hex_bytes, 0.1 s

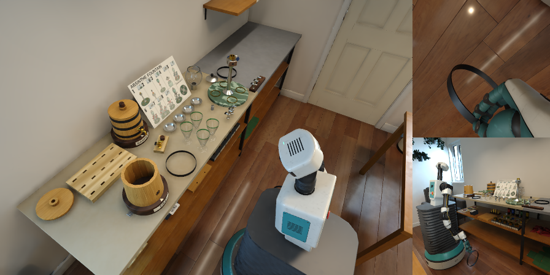R 646 1521 888, 42 30 85, -16 95 -26, 0, tips 15 42 122, 23 52 125, 6 51 124, -10 43 56, -22 42 51. Base. Camera 1857, 2 74 68, 100 -3 0

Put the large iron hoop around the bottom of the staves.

7E67EB7E285975C75EFFF800800800800800800800800800800800800800800800800800800
